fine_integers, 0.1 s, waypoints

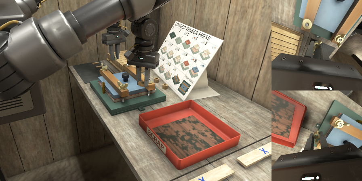R 500 -83 102, -1 0 -100, -59 81 0, 19. L 522 230 103, 0 0 -100, -99 -15 0, 19. Base. Camera 94 -754 488, 43 77 -47, 87 -49 0
50009,-8259,10214,9783,-29793,17,1941,52245,22992,10264,23796,-20484,-54,1941,0,0,0

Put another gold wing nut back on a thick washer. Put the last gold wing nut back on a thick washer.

55686,-3570,9982,15852,-27121,-47,46,56525,19135,10009,23564,-20827,55,150,-17,0,-3
